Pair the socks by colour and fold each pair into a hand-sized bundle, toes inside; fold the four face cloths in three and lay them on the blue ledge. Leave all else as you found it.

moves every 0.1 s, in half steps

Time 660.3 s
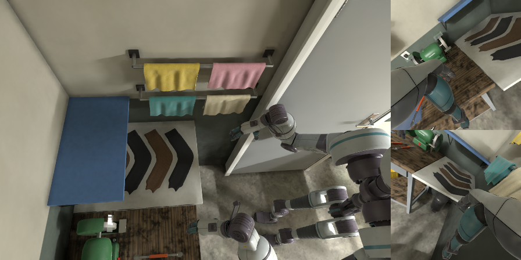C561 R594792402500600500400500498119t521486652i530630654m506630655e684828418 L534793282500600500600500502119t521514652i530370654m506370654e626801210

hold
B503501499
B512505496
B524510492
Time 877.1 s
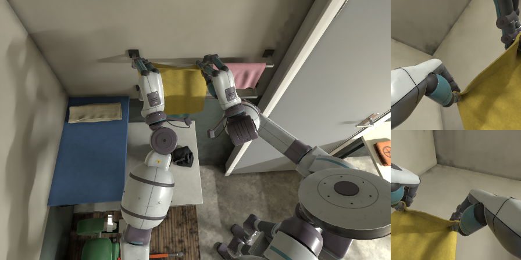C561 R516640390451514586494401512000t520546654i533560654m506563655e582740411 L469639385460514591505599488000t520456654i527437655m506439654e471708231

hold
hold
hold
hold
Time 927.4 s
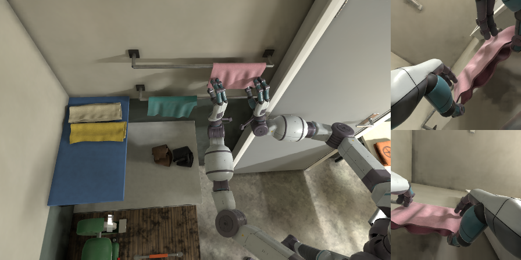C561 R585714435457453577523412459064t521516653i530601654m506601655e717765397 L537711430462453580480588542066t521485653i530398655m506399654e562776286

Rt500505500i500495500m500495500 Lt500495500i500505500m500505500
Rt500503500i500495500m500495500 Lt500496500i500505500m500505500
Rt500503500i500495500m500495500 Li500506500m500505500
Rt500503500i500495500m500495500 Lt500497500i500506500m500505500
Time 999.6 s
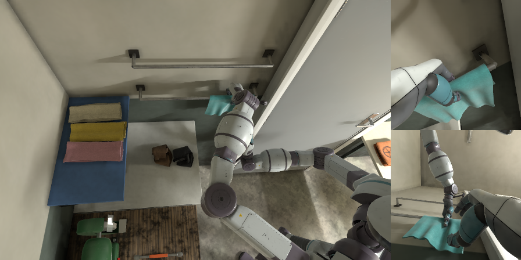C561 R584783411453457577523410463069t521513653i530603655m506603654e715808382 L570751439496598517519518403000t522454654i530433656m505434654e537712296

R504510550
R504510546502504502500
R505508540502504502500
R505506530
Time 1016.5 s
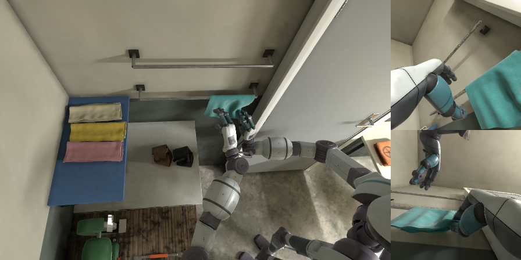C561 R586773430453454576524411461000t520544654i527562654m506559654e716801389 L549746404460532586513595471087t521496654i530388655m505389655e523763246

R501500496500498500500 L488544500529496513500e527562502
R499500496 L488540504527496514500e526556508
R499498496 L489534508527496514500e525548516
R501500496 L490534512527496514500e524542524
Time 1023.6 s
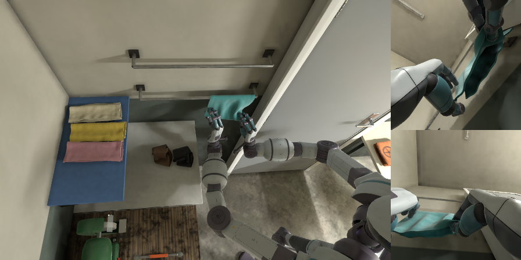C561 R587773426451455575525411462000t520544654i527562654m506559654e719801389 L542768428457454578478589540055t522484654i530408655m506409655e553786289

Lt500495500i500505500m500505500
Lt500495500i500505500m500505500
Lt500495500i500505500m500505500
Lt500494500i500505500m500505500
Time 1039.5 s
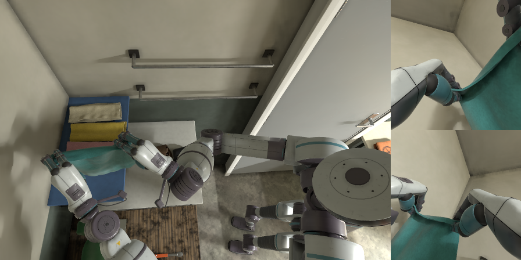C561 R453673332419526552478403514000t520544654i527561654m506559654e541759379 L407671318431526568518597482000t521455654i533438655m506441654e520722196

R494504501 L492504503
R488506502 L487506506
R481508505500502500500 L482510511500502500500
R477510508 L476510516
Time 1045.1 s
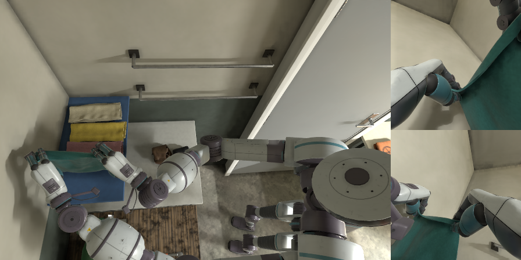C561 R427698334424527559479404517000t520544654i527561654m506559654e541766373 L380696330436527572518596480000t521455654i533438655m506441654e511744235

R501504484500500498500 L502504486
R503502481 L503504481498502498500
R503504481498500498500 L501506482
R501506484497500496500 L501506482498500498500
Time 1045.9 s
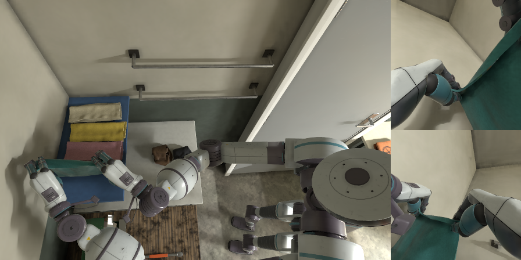C561 R428701327425531558475405519000t520544654i527561654m506559654e541766367 L380699323438531572521595477000t521455654i533438655m506441654e512743228

R501510494 L501508494498500498500
R501506496 L501506496
L500502498e502504500
Le501506504
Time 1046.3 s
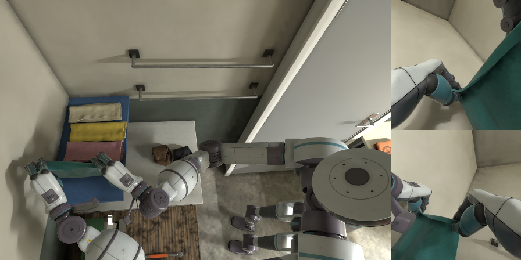C561 R428702327425533558474405520000t520544654i527561654m506559654e541767366 L380700322438532571521595476000t521455654i533438655m506441654e512743226

hold
hold
hold
hold
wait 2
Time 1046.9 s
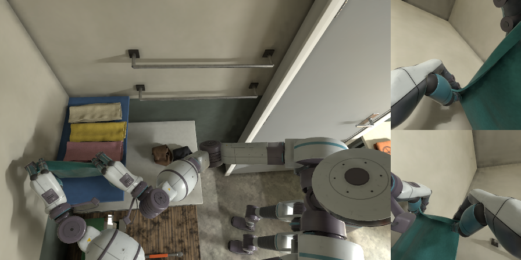C561 R428702327425533558474405520000t520544654i527561654m506559654e541767366 L380701322438532571521595476000t521455654i533438655m506441654e512744227

L500500500
hold
R500502498 L500502498
R499504496500500498500 L501504496
R501508492 L501506492498500498500
R502510488498500498500 L500510488
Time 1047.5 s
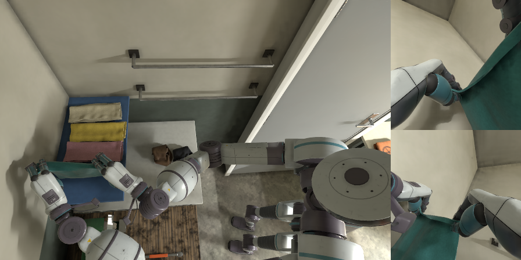C561 R428703326426533558474406520000t520544654i527561654m506559654e541767366 L380701322438533571521595475000t521455654i533438655m506441654e512744225

R501512484497500496500e501500492 L502512486497500496500
R501516482497500496500e500500490 L501518484495500497500
R501516482497500496500e500500490 L501514480495500497500
R503520479497500494500e499498492 L503522479495500497500
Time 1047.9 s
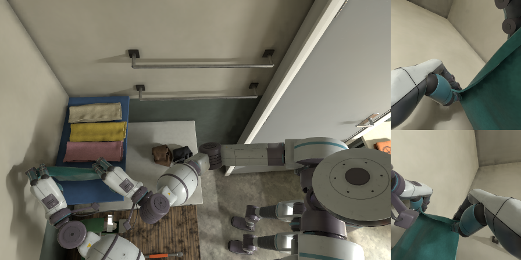C561 R428706322426536557472407522000t520544654i527561654m506559654e541768363 L381705318439536570524593473000t521455654i533438655m506441654e513743221

R503520479497500494500e495492497 L503520479495500497500
R503518479495500495500e495488497 L501518480495500497500
R501518480495500495500e495488497 L501518480495500497500
R503516479e493488497 L503518481497500496500
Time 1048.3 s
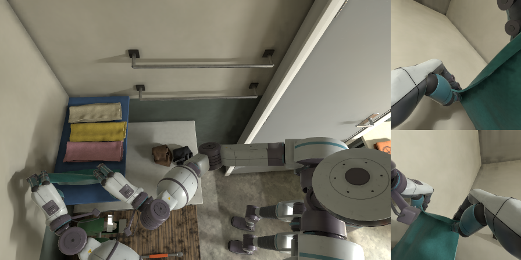C561 R429710318428540556469408524000t520544654i527561654m506559654e540766362 L381708314439539569526592470000t521455654i533438655m506441654e514743216

R503518479497500494500e495488497 L503518479497500494500
R503518479495500495500e495488497 L501518480495500495500
R501514480e495486497 L501514480495500497500
R501518482497500496500e496488499 L501520484495500497500
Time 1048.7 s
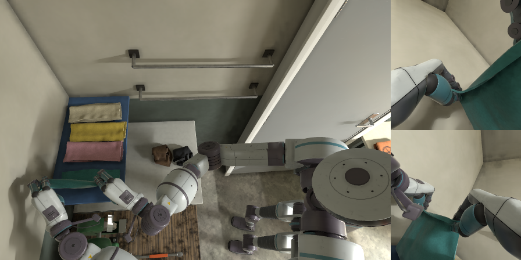C561 R429714314429543555466410527000t520544654i527561654m506559654e539763362 L382713309441543568529590467000t521455654i533438655m506441654e515742212

R500512488497500494500e494486501 L500512486
R500506490e494482503 L501506492498500498500
R501508494e497488505 L501508496
hold
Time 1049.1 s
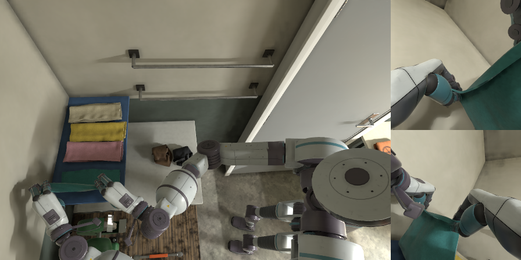C561 R429717311430545555464411528000t520544654i527561654m506559654e538760362 L382715307441545567530589466000t521455654i533438655m506441654e516742210

hold
hold
hold
hold
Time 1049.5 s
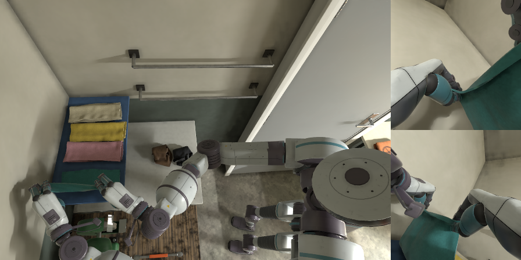C561 R429717311430545555464411528000t520544654i527561654m506559654e538760362 L382715307441545567530589466000t521455654i533438655m506441654e516742210

hold
hold
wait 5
R501500504 L499502504
R500500510498500498500 L497502509
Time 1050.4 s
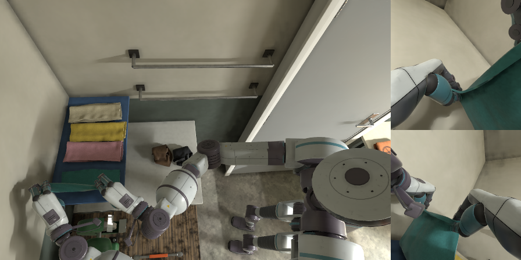C561 R429717311430545555464411528000t520544654i527561654m506559654e538760363 L382715307441545567530589466000t521455654i533438655m506441654e516742210

R499502516 L499504516498500498500
R498504523497500496500 L498504523495500497500
R498508527497500496500 L498506527495500497500
R497510529497500496500 L497508529495500497500
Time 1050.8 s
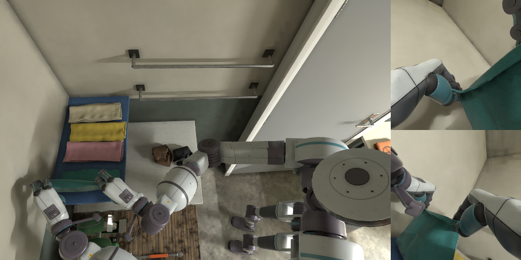C561 R429718316431548554462412530000t520544654i527561654m506559654e538761365 L381716311442548566531588464000t521455654i533438655m506441654e515739212

R497512529497500496500 L497512529495500497500
R496512527497500494500 L496510527497500496500
R498514527497500494500e506504521 L498514525497500496500
R498516525495500497500e506506521 L498518525495500497500
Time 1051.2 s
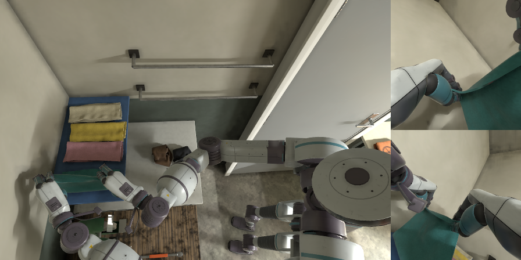C561 R428721321432551553459414531000t520544654i527561654m506559654e540763369 L381719317443551565533586462000t521455654i533438655m506441654e514737215

R498518525495500497500 L498518525495500497500
R498522523497500494500 L498520525495500497500
R498522525497500494500 L498522523495500497500
R498522523497500496500 L498522523495500497500
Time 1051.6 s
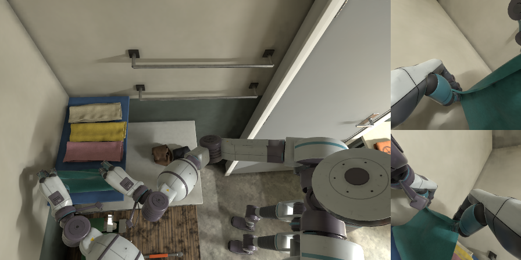C561 R428724326434554552457416533000t520544654i527561654m506559654e541765372 L380723322445554564535584459000t521455654i533438655m506441654e513736219

R498524523497500496500 L498524523495500495500
R497522521495500495500 L498522523495500495500
R497522521495500495500 L497522521495498497500
R497522521497500494500 L497524521495498497500
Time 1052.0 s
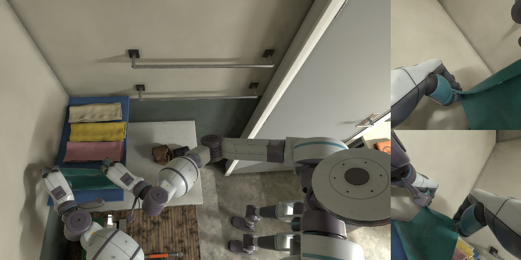C561 R428730331436558550454419536000t520544654i527561654m506559654e543768375 L380728327446558561538582456000t521455654i533438655m506441654e512735222

R498524523497500496500e509508517 L497524521495500497500
R498522523495500497500e509506517 L497520521495500497500
R497524521495500495500 L497522521495500497500
R497524519497500494500 L499524520495500495500
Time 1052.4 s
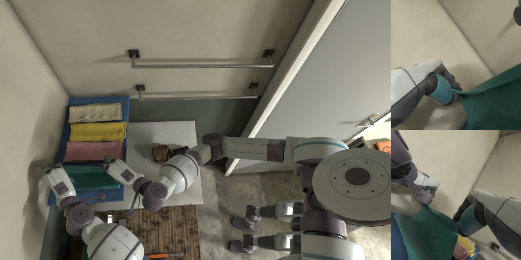C561 R427735336438562548452421538000t520544654i527561654m506559654e545770378 L379733331448561560540579454000t521455654i533438655m506441654e511734226

R499520516497500496500 L499522516495500497500
R498518514497500496500 L498516512495500497500
R500514510497500496500 L500516510
R499510508 L499510508
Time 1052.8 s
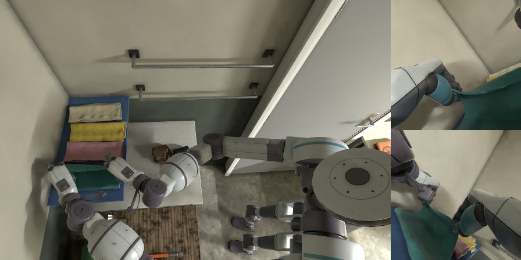C561 R427739339439564547450423539000t520544654i527561654m506559654e546772379 L379737334449564558542577452000t521455654i533438655m506441654e511733228

R501504504
hold
hold
hold
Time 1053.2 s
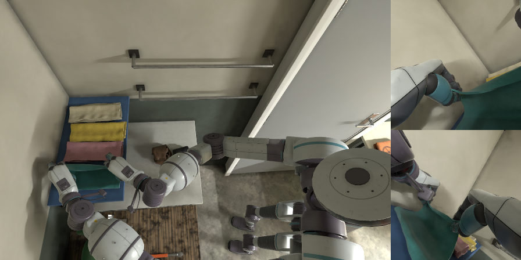C561 R427740339440564547449423540000t520544654i527561654m506559654e546772379 L379738335449564558542577452000t521455654i533438655m506441654e511733229

R500504502500500498500 L500504502500500498500
R499510504 L499510506498500498500
R499516506497500496500 L499514508496500499500
R499518506495500497500 L499518506495500497500
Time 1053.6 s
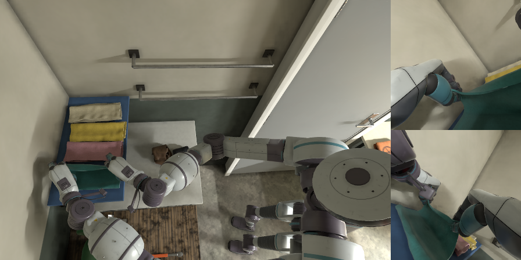C561 R427742340441565547448424540000t520544654i527561654m506559654e547773380 L379740335450565557543576451000t521455654i533438655m506441654e510733230

R499516504495500495500 L499516504495500495500
R500516500495500493500 L500516502495500495500
R501512492495500493500 L501510494493500495500
R501510484494500491500e494494489 L499508484491500493500
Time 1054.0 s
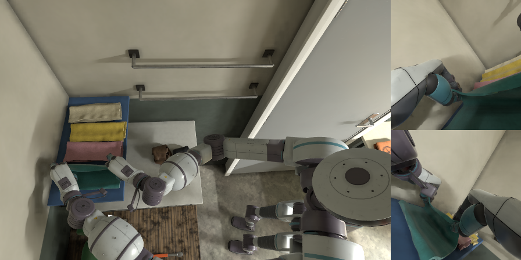C561 R427745340443570544445428543000t520544654i527561654m506559654e547774378 L379744335452569554545572448000t521455654i533438655m506441654e510730231

R500504476492500491500 L500504476490500491500
R501504471492500491500 L501504471490500491500
R501504471492500491500 L501504471490500491500
R502504473494498491500 L502504473492500491500
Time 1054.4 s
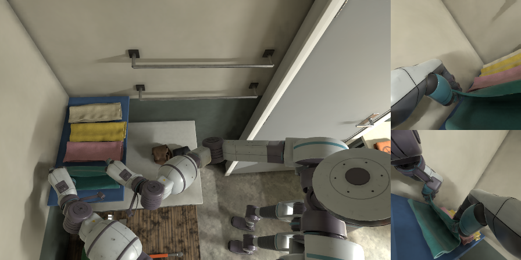C561 R427747334448575540441434546000t520544654i527561654m506559654e545773374 L379745330456575550549566443000t521455654i533438655m506441654e510724228

R500504478494500491500 L502504477493500493500
R500508478492500491500 L501508480491500493500
R501504480493500493500 L501504482491500493500
R501504484495500495500 L501504482493500495500
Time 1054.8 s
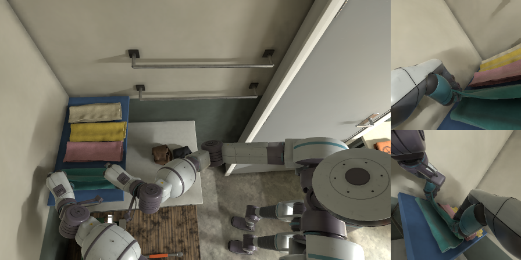C561 R427748329453580537437440549000t520544654i527561654m506559654e544772369 L380746325460580545553560440000t521455654i533438655m506441654e510720226

R502504488497500494500 L500502486495500497500
R501502492 L500502490497500496500
R499500496
hold
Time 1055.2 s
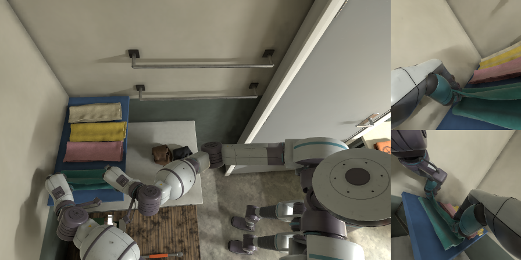C561 R428748327455582536436442550000t520544654i527561654m506559654e543772367 L380747323462582544554558438000t521455654i533438655m506441654e511718226

hold
hold
Rm500493496 L500500498i496519492
R502500498498500498500t503521493i502490496m500500498 Lt502477492i496510496m500500498
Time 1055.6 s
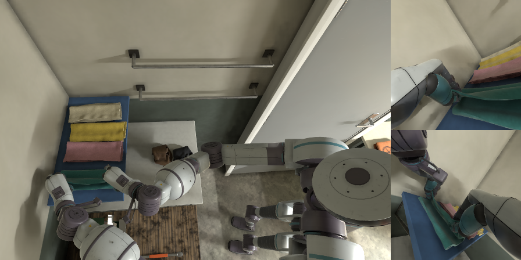C561 R428749327455582536435442550000t520544654i527561654m505559654e543772367 L380747323462582543554558438000t519455654i529438655m506441654e511718226

R501500496t502504497i502507500m500512500 L499500496t502495497i499494500m500488501
Rt501492499i502516501m501520501 Lt502508499i502484501m500485500
R499500496t500489500i500517501m500518501 L499500496t502511499i501483500m500481501
Rt500489501i500514499 L502500498498500498500t501512501i500483500
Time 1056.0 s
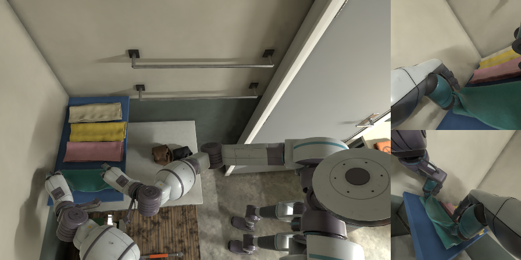C561 R428749326455582535435443551021t521537653i530578656m506579654e543772366 L380747322462582543554557438020t521463653i530421655m506422654e511718225

R499500496t500496501i500506499 L502500498t500505500i500494499m500494500
Ri500501499 L500498498t500501500i500500499m500499500
hold
hold
L500500500
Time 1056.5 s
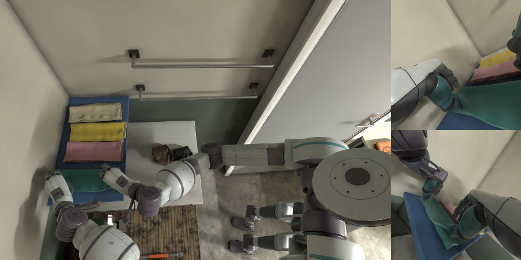C561 R428749326455582535435443551025t522535654i530581654m506581654e543772365 L380747322463582543554557438026t521465653i530419654m506419654e511718225

hold
R502500500
R504500497 L499500496
R505498495 L497500494
R509498490 L492500489
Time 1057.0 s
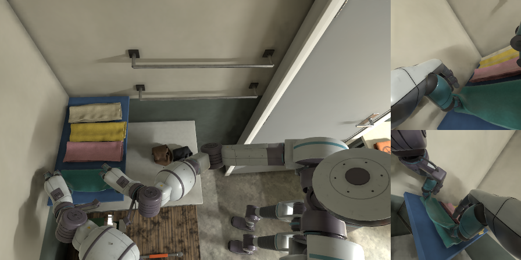C561 R429748325455582535435443551025t522535654i530581654m506581654e543772365 L380747321463582543554557438026t521465653i530419654m506419654e511718225

R512498488500500498500 L492498487
R514500487e498498500 L491498483
R516496485 L491496481
R518496485 L493498481
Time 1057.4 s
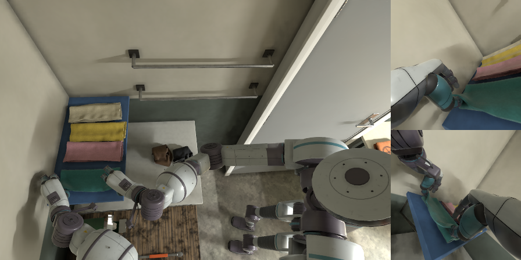C561 R432748322456583535435444551025t522535654i530581654m506581654e543772365 L378746317463582543554557438026t521465653i530419654m506419654e511719226

R517496483 L495496481
R518498485 L496496478
R517496483 L498496478
R517496483 L501496480
